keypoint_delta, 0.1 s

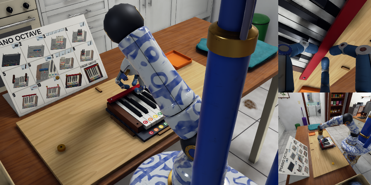R -38 693 971, -4 100 4, -64 -5 76, 25, tips 0 -23 132, 15 11 131, -15 11 131. Base. Camera 765, -1 59 81, 100 2 0

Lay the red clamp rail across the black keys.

R501505500490500511509501489t500504498i499497499m501497499 B500500500
